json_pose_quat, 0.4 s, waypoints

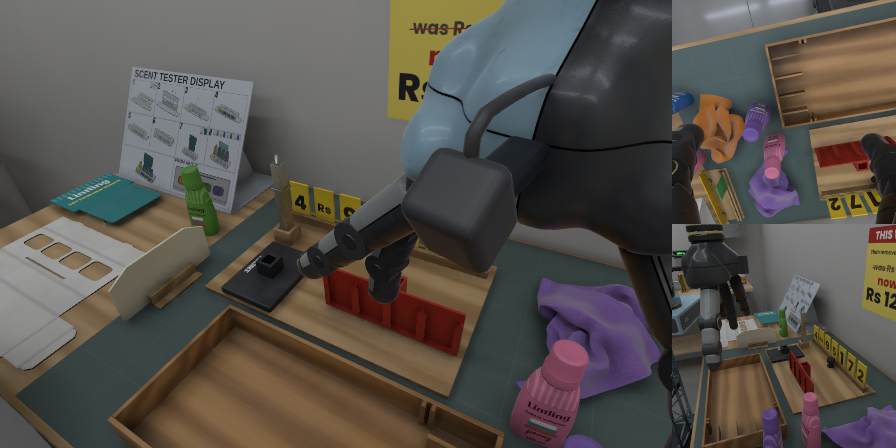R 424 -471 1162, 0 0 -100, 3 100 0, 152, tips 0 -89 176, 30 124 157, 0 86 179, -30 124 157. Camera 262 -505 1349, 58 58 -57, 68 -73 -5
{"arm": {"position": [0.424, -0.471, 1.162], "rotation": [0.000, 0.014, 1.000, -0.001], "gripper": 0.152, "thumb": [0.000, -0.089, 0.176], "index": [0.030, 0.124, 0.157], "middle": [0.000, 0.086, 0.179], "ring": [-0.030, 0.124, 0.157]}}

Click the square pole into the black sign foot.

{"arm": {"position": [0.458, -0.399, 1.153], "rotation": [0.000, 0.109, 0.994, -0.002], "gripper": 0.122, "thumb": [0.000, -0.074, 0.176], "index": [0.030, 0.125, 0.157], "middle": [0.000, 0.069, 0.178], "ring": [-0.030, 0.125, 0.157]}}
